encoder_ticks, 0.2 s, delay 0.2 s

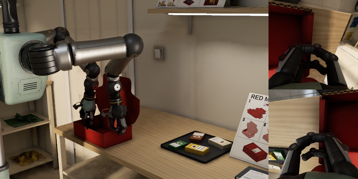R joints 98 24 -123 105 -68 -2 78, 471 -164 57, 0 -14 -99, -3 99 -14, 19, tips 0 2 135, 23 -20 98, 0 39 146, -23 -20 99. L joints 98 7 -126 98 -74 3 89, 464 133 56, 0 34 -94, -1 94 34, 24, tips 0 -4 132, 23 20 90, 0 -45 149, -23 24 91. Torso joints 846. Base. Camera -553 -1476 685, 63 74 -24, 75 -66 -3
3159,2320,651,3248,1277,2020,2937,19,0,2,135,23,-20,98,0,39,146,-23,-20,99,3166,2128,609,3168,1208,2084,3064,24,0,-4,132,23,20,90,0,-45,149,-23,24,91,846,0,0,2048

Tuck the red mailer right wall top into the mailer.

3178,2357,659,3280,1278,2024,2927,38,0,2,135,23,-21,97,0,59,143,-23,-23,97,3199,2209,620,3240,1259,2071,3050,23,0,3,137,23,20,92,0,-44,149,-23,24,92,847,0,0,2048
